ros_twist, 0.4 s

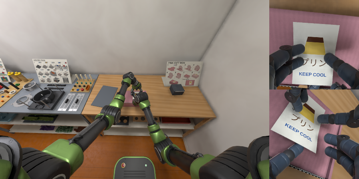R 637 -45 107, 72 -19 -67, 38 -69 61, 32, tips 0 -25 145, 12 24 146, -12 24 146. L 697 -18 107, 2 1 -100, -1 -100 -1, 30, tips 0 24 146, 12 -23 147, -12 -23 147. Base. Head 0 48. Camera 114 0 821, 67 0 -74, 0 -100 0

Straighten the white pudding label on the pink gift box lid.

right_twist: {linear: {x: 0.000, y: 0.000, z: 0.000}, angular: {x: 0.00, y: 0.00, z: 0.00}}
right_gripper: {position: 0.032}
right_thumb: {thumb_x: 0.000, thumb_y: 0.000, thumb_z: 0.000}
right_index: {index_x: 0.000, index_y: 0.000, index_z: 0.000}
right_middle: {middle_x: 0.000, middle_y: 0.000, middle_z: 0.000}
left_twist: {linear: {x: 0.001, y: 0.002, z: -0.018}, angular: {x: 0.00, y: 0.00, z: 0.00}}
left_gripper: {position: 0.030}
left_thumb: {thumb_x: 0.000, thumb_y: 0.000, thumb_z: 0.000}
left_index: {index_x: 0.000, index_y: 0.000, index_z: 0.000}
left_middle: {middle_x: 0.000, middle_y: 0.000, middle_z: 0.000}
cmd_vel: {linear: {x: 0.000, y: 0.000}, angular: {z: 0.000}}
head: {pan: 0.00, tilt: 0.00}
